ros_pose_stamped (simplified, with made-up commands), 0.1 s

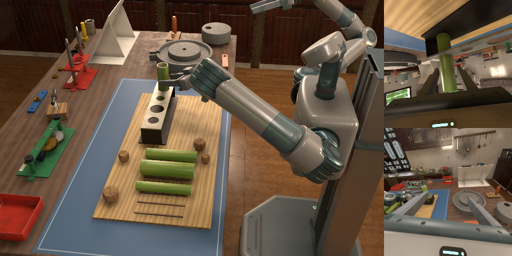R 310 -539 356, 94 14 -31, 6 -97 -25, 128. L 649 -231 144, 80 -46 -38, 50 87 0, 57. Base. Camera 335 1169 996, 12 -78 -61, -99 -14 0
right_pose: {position: {x: 0.3099, y: -0.5393, z: 0.3556}, orientation: {x: -0.808, y: 0.046, z: -0.575, w: 0.119}}
right_gripper: {position: 0.1280}
left_pose: {position: {x: 0.6489, y: -0.2313, z: 0.1439}, orientation: {x: 0.214, y: 0.801, z: -0.144, w: 0.540}}
left_gripper: {position: 0.0566}
base: {forward: 0.0000, left: 0.0000, turn_left: 0.000}

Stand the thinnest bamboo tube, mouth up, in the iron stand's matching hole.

right_pose: {position: {x: 0.3094, y: -0.5389, z: 0.3560}, orientation: {x: -0.808, y: 0.046, z: -0.575, w: 0.119}}
left_pose: {position: {x: 0.6148, y: -0.1843, z: 0.1626}, orientation: {x: 0.121, y: 0.811, z: -0.166, w: 0.548}}
